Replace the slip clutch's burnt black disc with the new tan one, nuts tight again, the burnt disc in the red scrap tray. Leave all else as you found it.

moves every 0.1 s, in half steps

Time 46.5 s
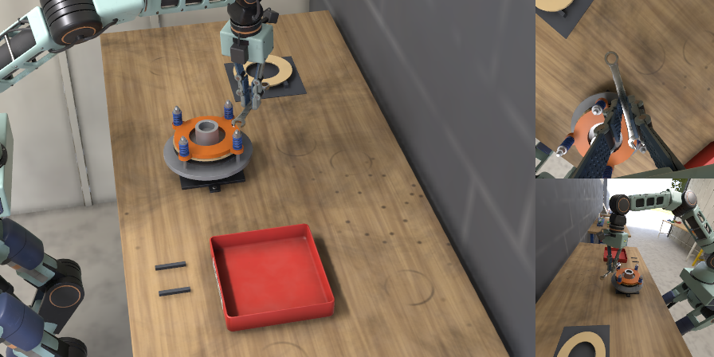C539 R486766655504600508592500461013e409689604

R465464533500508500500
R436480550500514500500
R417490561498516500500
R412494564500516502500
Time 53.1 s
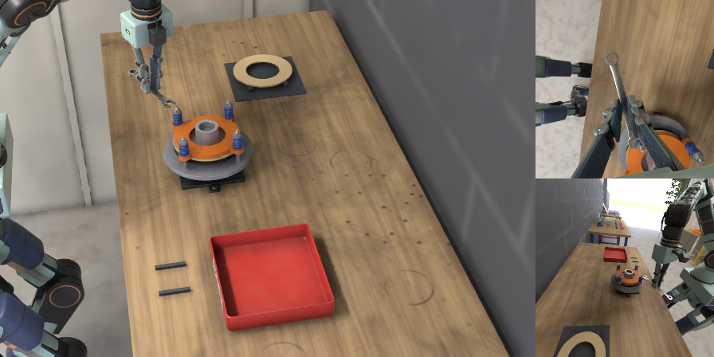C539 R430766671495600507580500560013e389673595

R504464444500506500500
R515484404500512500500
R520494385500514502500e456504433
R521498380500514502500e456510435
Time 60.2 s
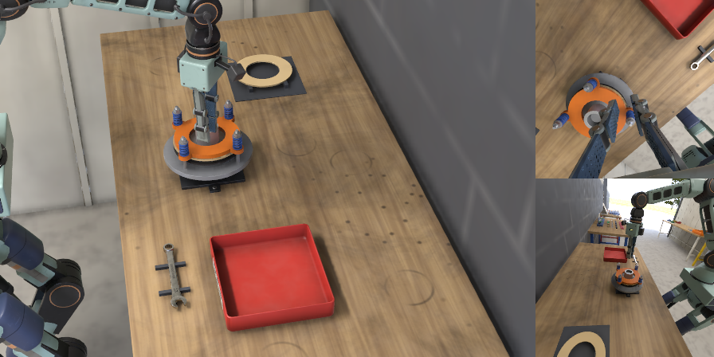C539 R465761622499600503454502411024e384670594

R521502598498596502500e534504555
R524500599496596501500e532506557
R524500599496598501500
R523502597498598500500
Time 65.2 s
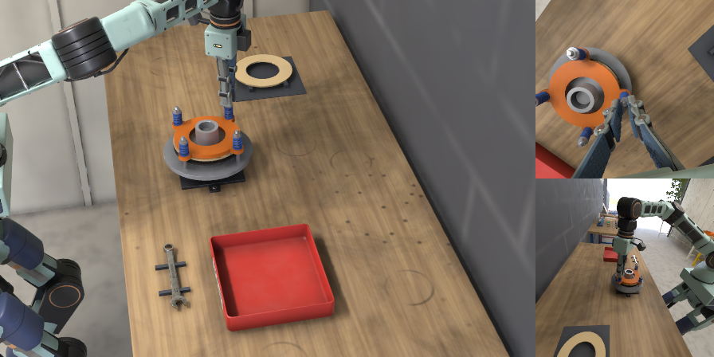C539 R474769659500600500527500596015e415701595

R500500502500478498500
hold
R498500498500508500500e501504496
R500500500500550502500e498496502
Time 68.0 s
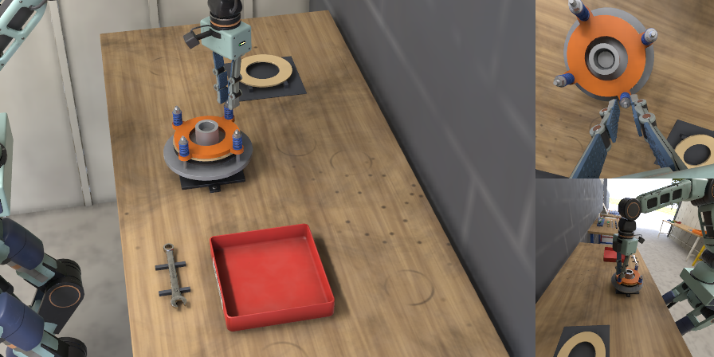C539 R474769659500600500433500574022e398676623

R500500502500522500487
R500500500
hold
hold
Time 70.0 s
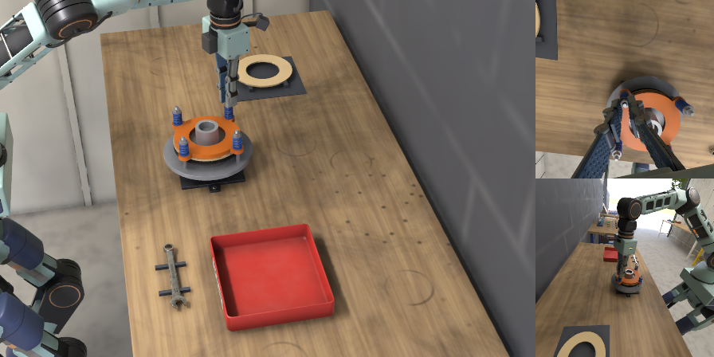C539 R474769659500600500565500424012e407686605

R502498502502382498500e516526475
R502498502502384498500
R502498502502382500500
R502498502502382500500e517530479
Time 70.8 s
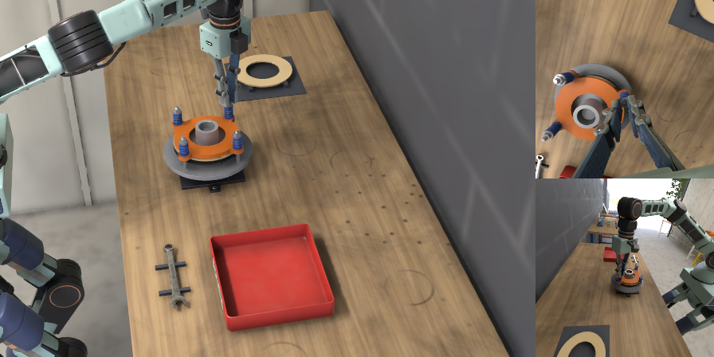C539 R474769659500600500561500580013e413698596

R502498502500390500510e514528489
R500498502500432498509
R498500502500476500500
R498500500
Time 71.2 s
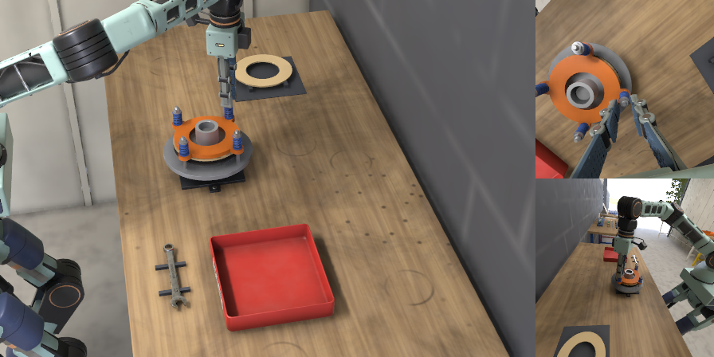C539 R474768659500600500523500597022e415702594

hold
hold
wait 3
R500502502
hold
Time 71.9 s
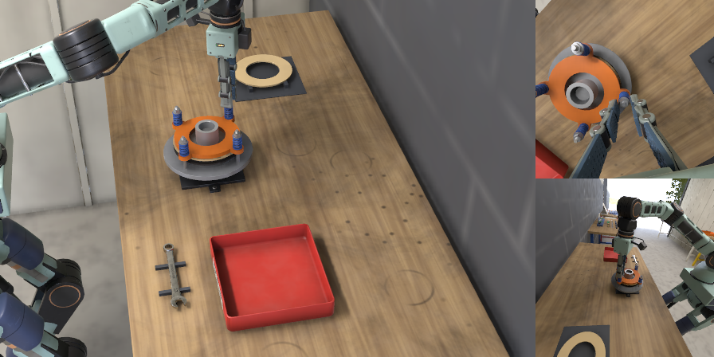C539 R474769659500600500523500597022e416702595

R500502500
hold
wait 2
R500500500500550500500
R500500500500600500500e487476508
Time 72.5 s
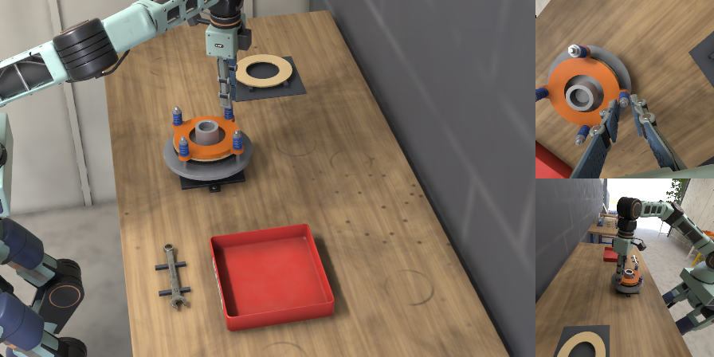C539 R474769659500600500537500593022e415701595

R498498500500616500500
R500500500500616500500e486472513
R500500500500618500500
R500500500500618502500e487474517
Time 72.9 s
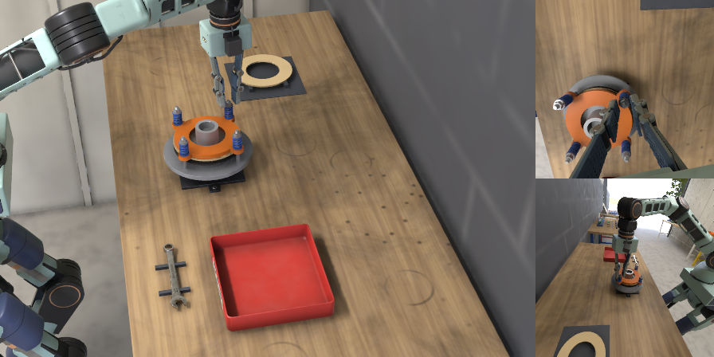C539 R474769659500600500595500530022e412694598

R500498500500618502500
R500500500500618500500e485474519
R500500500498616500500
R500500500498618500500
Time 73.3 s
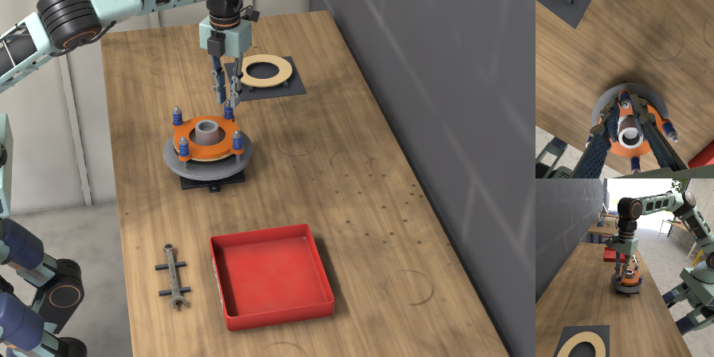C539 R474769659500600500583500444022e408688603

R500500500500616500500e485478521
R500500500500616500500
R500500498500618500500
R500498500500618500500e486480523
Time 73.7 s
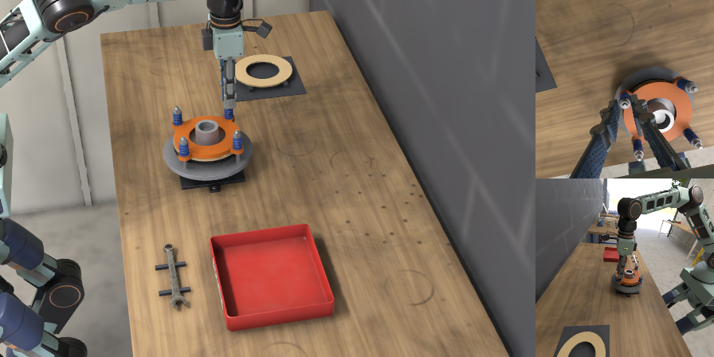C539 R474769659500600500509500400022e405683608

R500500500500618500500
R502502500500618500500
R500500500500618500500e488484524
R498500498500618500500
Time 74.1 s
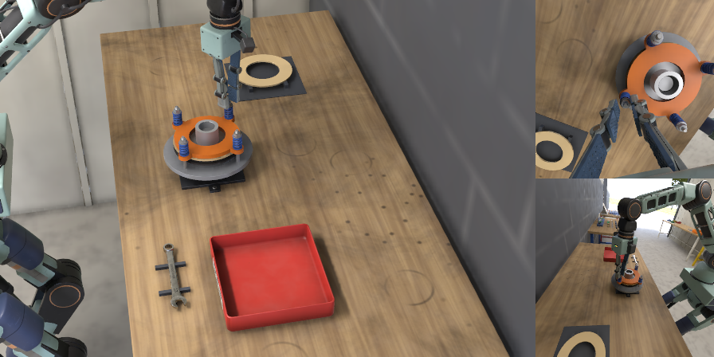C539 R474769660500600500428500431022e402680613

R500500498500618500500
R500500502500618500500e490490526
R500500500498616502500
R500500498498616502500
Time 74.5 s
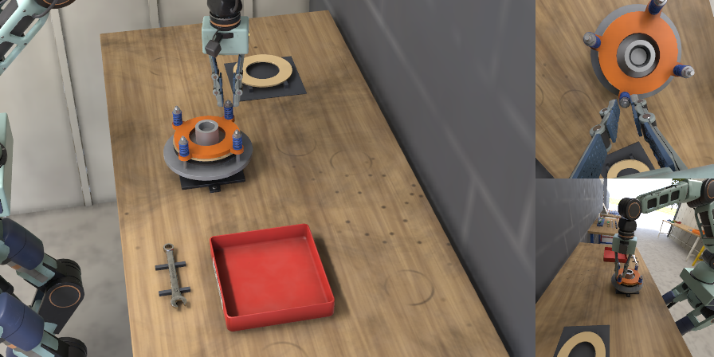C539 R474769659500600500401500514022e400677619

R500500500500616500500e490492522
R500500500500610498500
R500500498498568500500
R500500500498524500487
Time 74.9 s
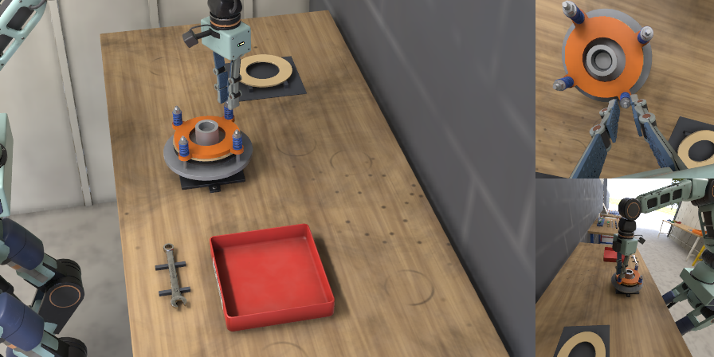C539 R474769659500600500435500576022e398676624

hold
R500500500
hold
R502500500500490500500
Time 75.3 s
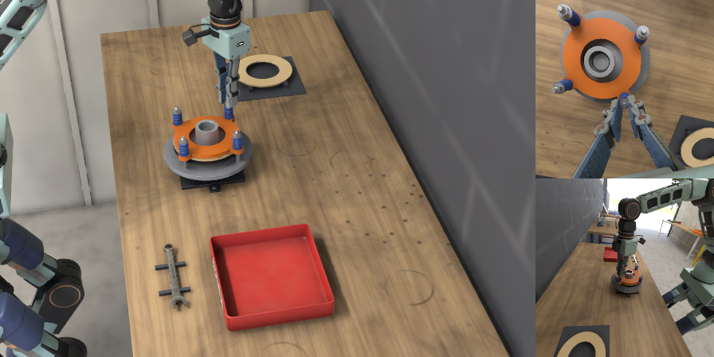C539 R474769660500600500436500577013e398676624

R502498500502450500495
R502498500502406500504e508504476
R502498500502386498500
R500498500502382500500
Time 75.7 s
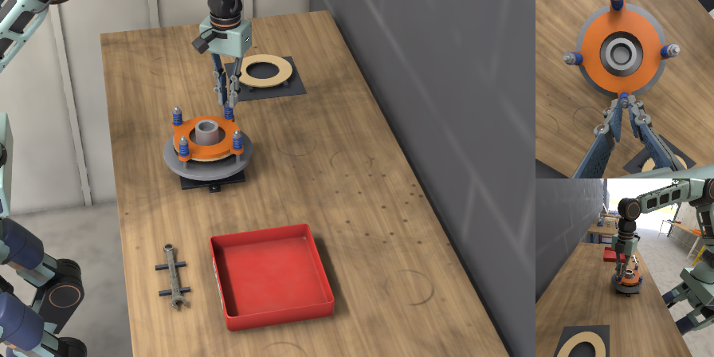C539 R474769659500600500404500529012e399676620

R500498500500382500500e511512472
R500498500500384500500
R500498500502382500500
R500498500502384500500e513514471
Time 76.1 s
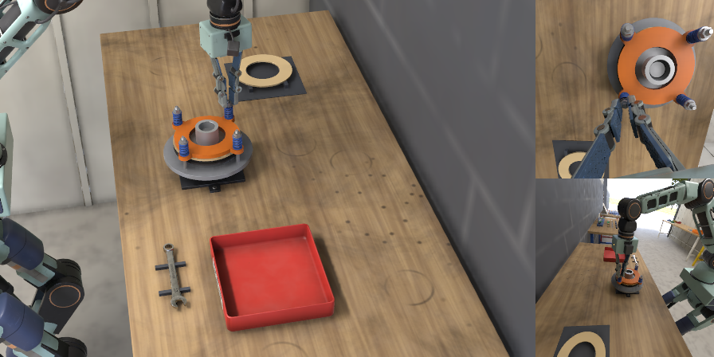C539 R474769659500600500418500443012e401679615

R500498500502382500500
R500498500502382500500
R500498500500382500500e515520473
R500498502500384500500
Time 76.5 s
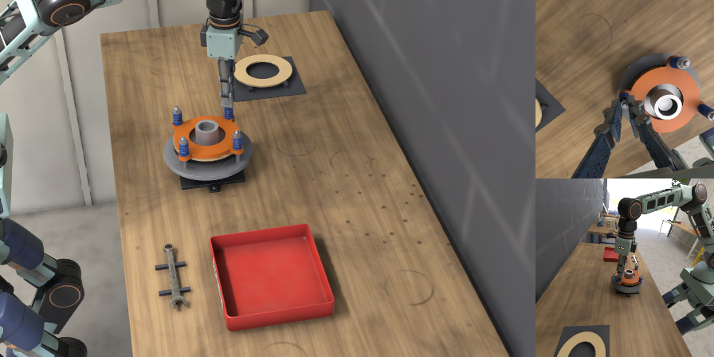C539 R474769659501600500493500400012e404683609

R500498500500384500500
R500498500502384500500e515522473
R500498500502384500500
R500498500502384500500
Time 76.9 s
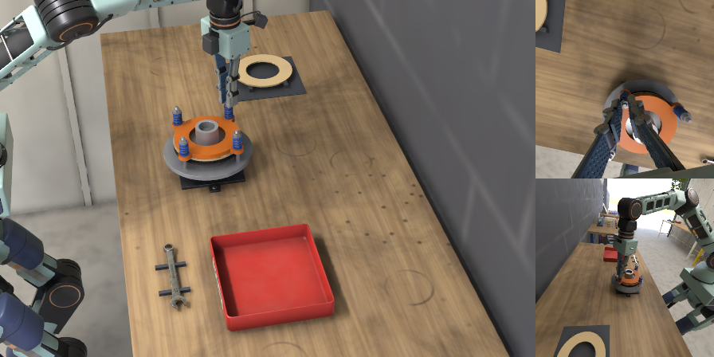C539 R474769659500600500573500431012e408687603

R500496502500382500500e519528478
R500496502500382500500
R500498500502382500500
R500498500502382498500e515530479
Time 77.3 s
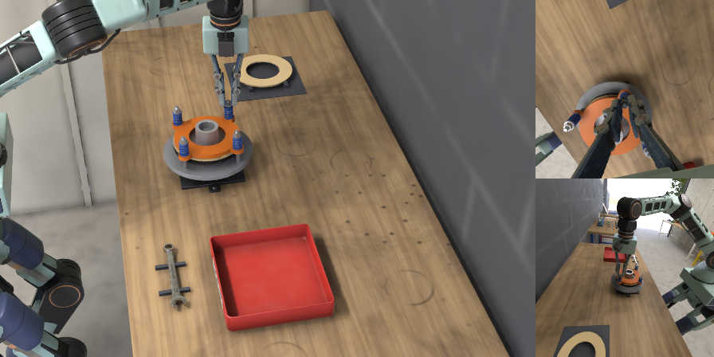C539 R474769659500600500599500514013e411693599

R500496502502382498500
R502496502500384500500
R502496502500384500500e516530487
R502498502502392498510
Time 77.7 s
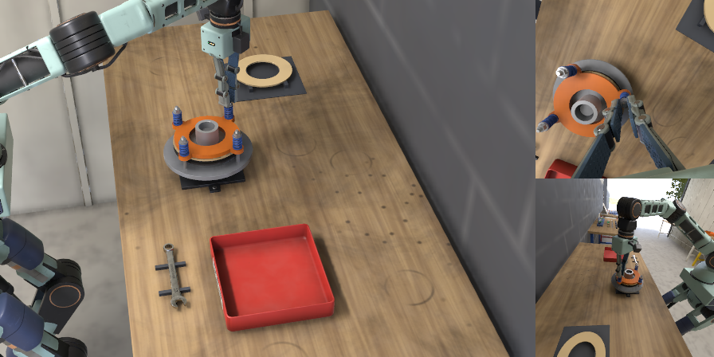C539 R474769659500600499551501586013e415700596

R502498502502434498509
R502498502502476500500
hold
hold
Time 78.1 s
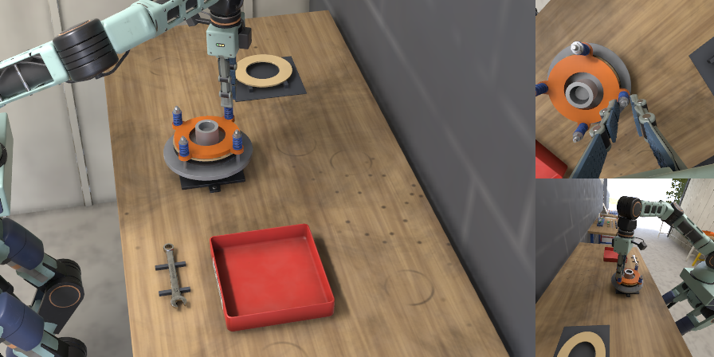C539 R474768659500600500523500597022e415702594

hold
R498500500500550500500
R498500500498600500500e490478510
R498500500498616500500
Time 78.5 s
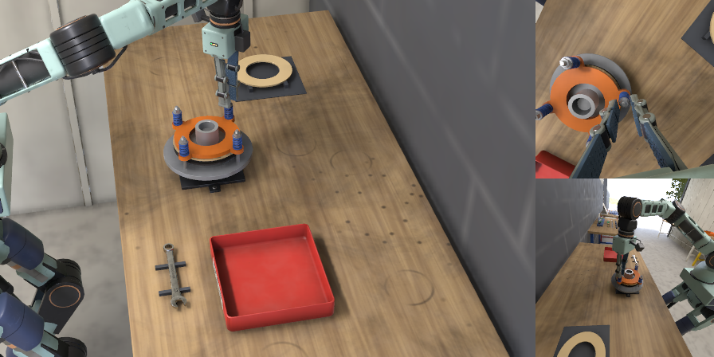C539 R474768659500600500557500582022e414699595

R502502500500616502500
R500500500500618500500e484472515
R500498500500618500500
R500500500500618500500
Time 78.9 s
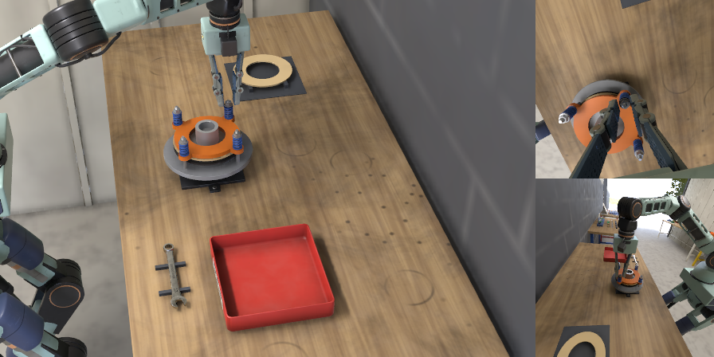C539 R474769659500600500600500508022e411693599

R500500500500618500500e487476519
R500500500500616502500
R500500500500616502500
R500500498498618500500
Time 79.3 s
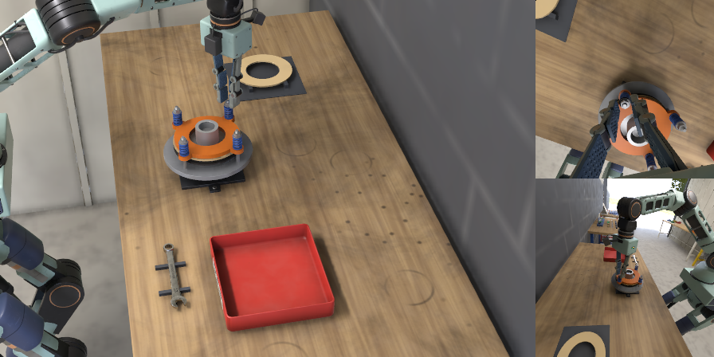C539 R474769659500600500568500427022e408687604

R500500500498618500500e486478523
R500500500500616500500
R500500500500616500500
R498500500500618500500e486484523
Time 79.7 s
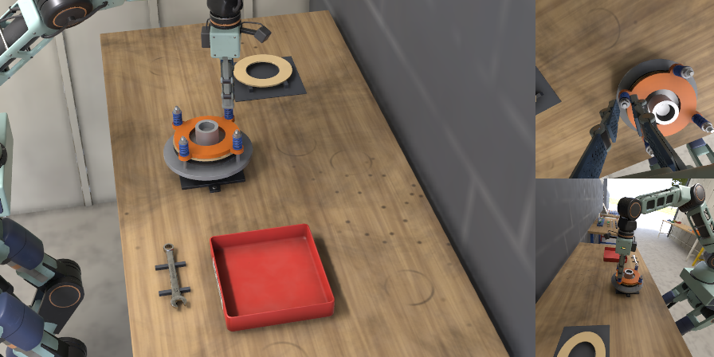C539 R474769659500600500486500401022e404682610

R500500500500618500500
R502500498500616500500
R500498500500616500500e488486524
R500500500498618500500
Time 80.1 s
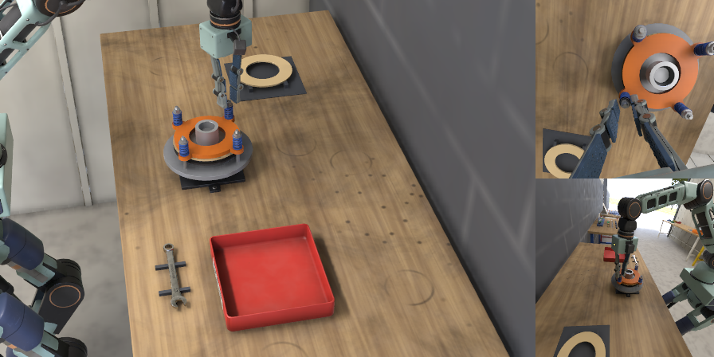C539 R474768660500600500414500449022e401679615

R500502498498616500500
R500500500500616500500e490488522
R500500500500616500500
R500500500498616500500
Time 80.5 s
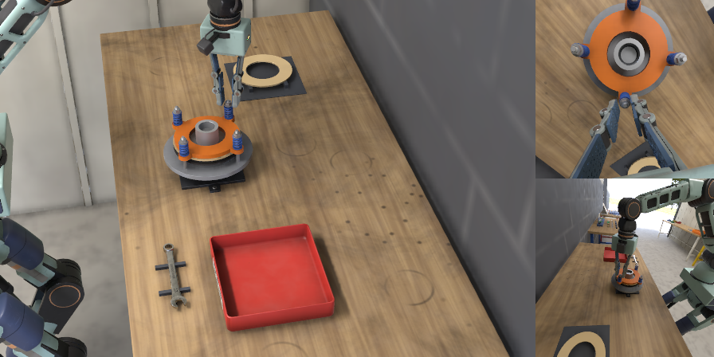C539 R474769659500600500406500535022e399677621

R500500500498608500500e490494522
R500500500500568500500
R500500498500522500487
R500500500
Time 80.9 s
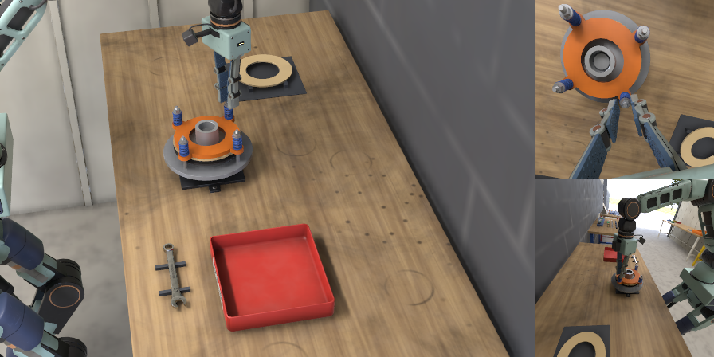C539 R474768659500600500437500577022e398676624

hold
hold
hold
hold
R502500500500492498495
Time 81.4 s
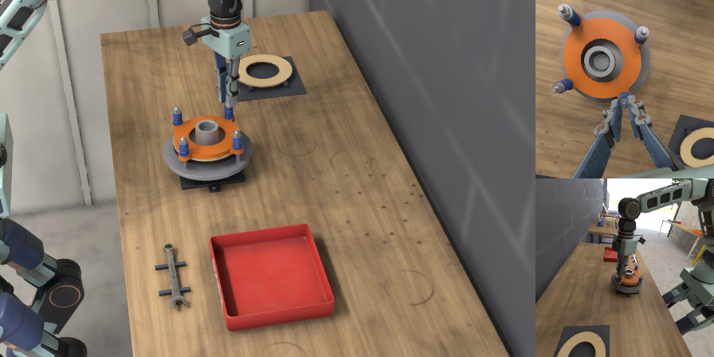C539 R474768660500600500436500577013e398676624

R502500500500450498504
R502500500500406500500
R502500500500386500500e511510472
R502500500502382500500
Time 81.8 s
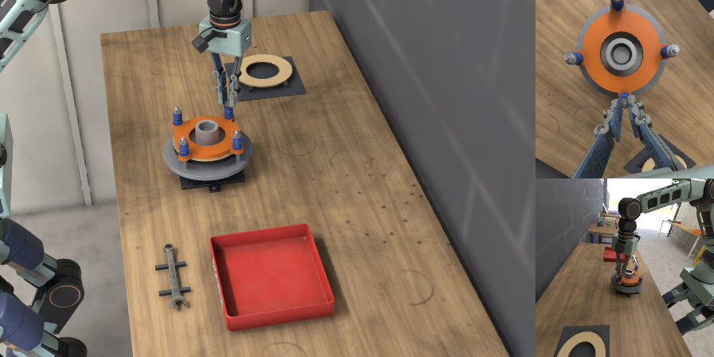C539 R474768659500600499404500529012e399677620

R500498500502382500500
R500498500502382500500
R500498500500382500500e515514471
R500498500500382500500
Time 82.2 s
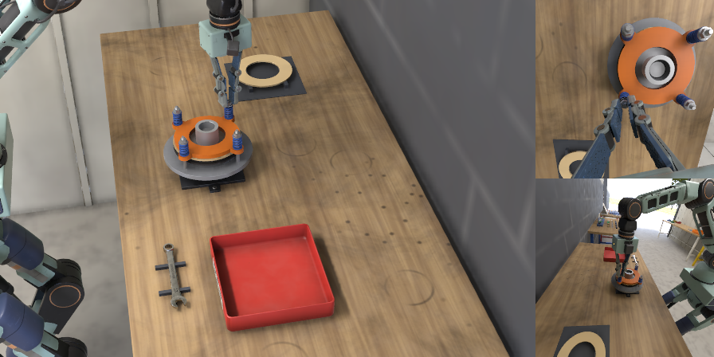C539 R474768659501600500418500443012e401679615

R500498500502382502500
R500498500502384502500e515518471
R500498500500382500500
R500498500500384500500
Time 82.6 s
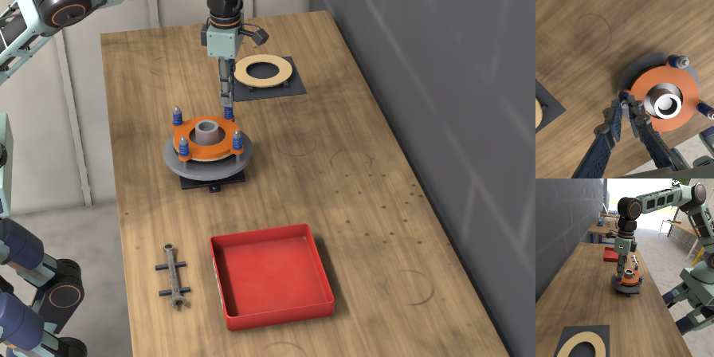C539 R474768659500600500492500400012e405683609

R500498500502382500500e515522471
R500498500502382500500
R500498500502382500500e516526473
R500498502500384500500
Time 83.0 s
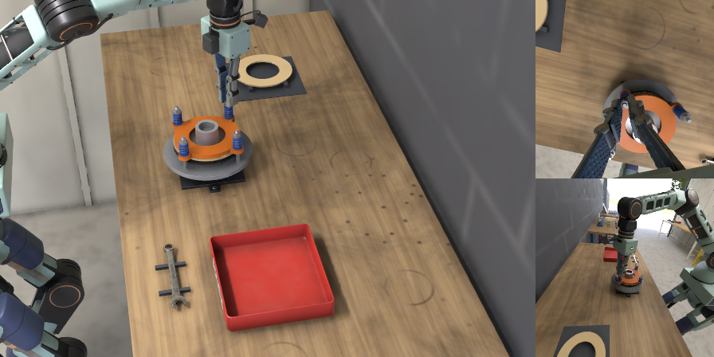C539 R474769659500600500573500432012e408688603

R500498502502384500500e516526477
R500498502502382500500
R500498500502382500500e517528479
R500496502502382498500
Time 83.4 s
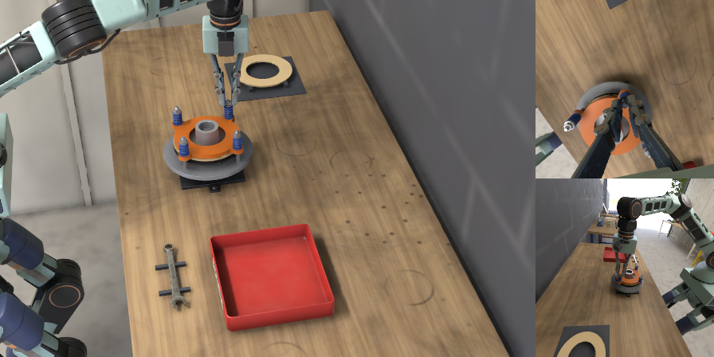C539 R474769659500600500599500514012e411693599

R500496502502382498500e515530481
R500496502502382498500
R502498502500384500500
R502498502500392500510e514528489
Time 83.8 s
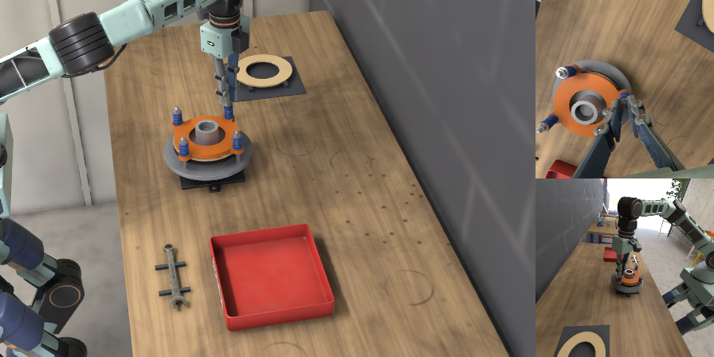C539 R474768659500600500552500586013e414699595

R502498502502430500509
hold
hold
hold
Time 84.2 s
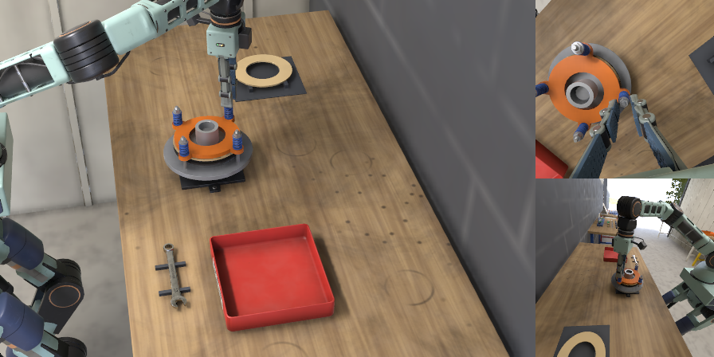C539 R474768659500600500523500597022e416702594

R498500500
hold
hold
hold
R500500500500548500500
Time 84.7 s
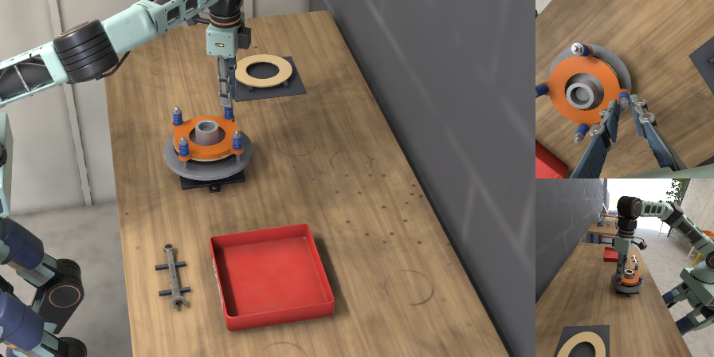C539 R474768659500600500523500597022e416702594

R500500500500598500500
R500500500498616500500e486474515
R500500500498620502500
R502500500500618502500
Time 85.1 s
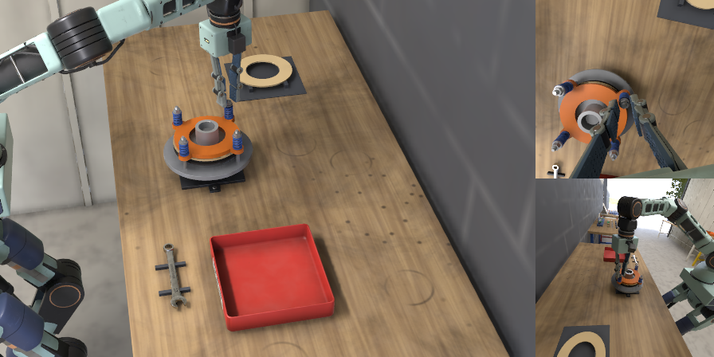C539 R474768660500600500586500550022e413696597

R500498500500618500500e484472515
R498500500500616500500
R500502498498616500500
R500500498498618500500e487476521
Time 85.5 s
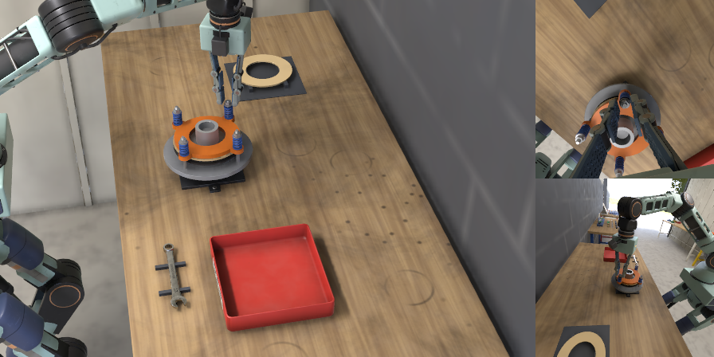C539 R474768659500600500593500464022e409689602

R500500500500616500500
R502500498500618500500
R500498500500618500500e486478523
R500500502500618500500
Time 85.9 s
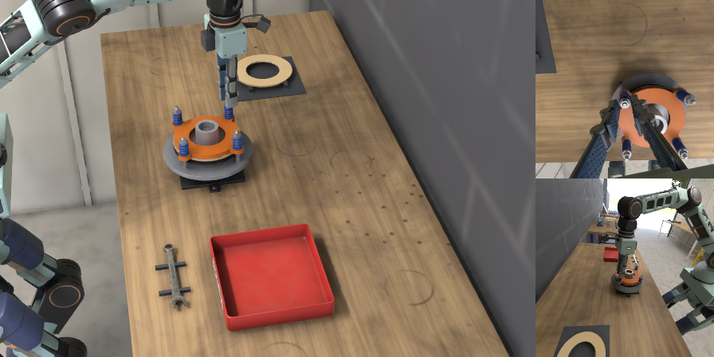C539 R474768659500600500530500404022e406685606

R500502500500616500500
R500500500500616500500
R500498500500616500500e488486522
R500500500500616500500
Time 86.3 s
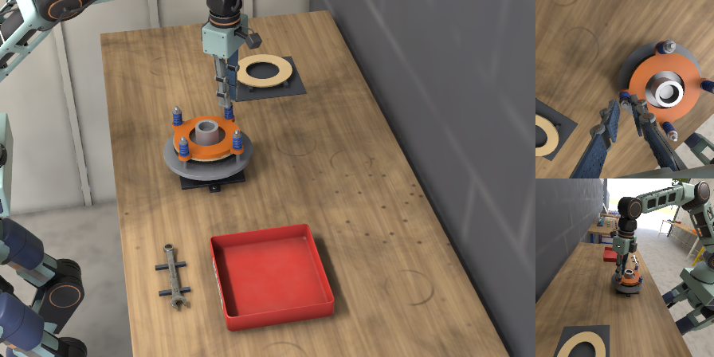C539 R474768660500600500444500417022e403680612

R500502498500616500500
R500500500500616500500e490488524
R500500500500616500500
R500500500500616500500
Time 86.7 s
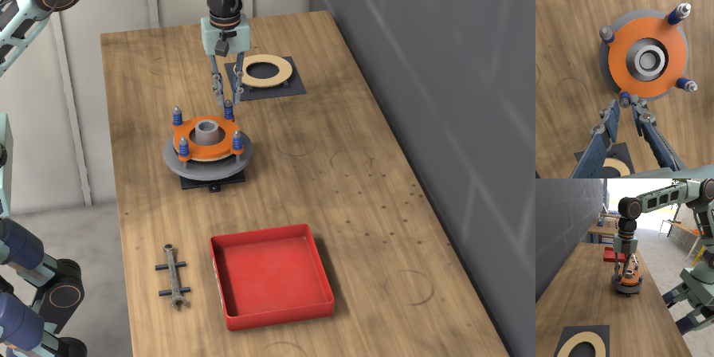C539 R474768659500600500400500491022e400678618

R500500500498616500500e492492524
R500500500498618500500
R500500498500610500500
R500498500500568500500
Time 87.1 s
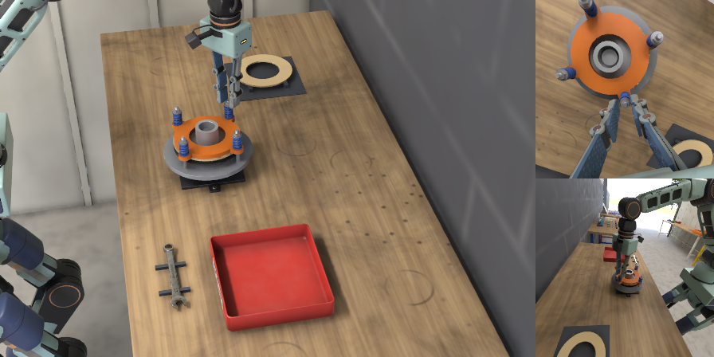C539 R474768660500600500429500570022e398676623

R500500500500522500487
hold
R500500498500500500500
hold
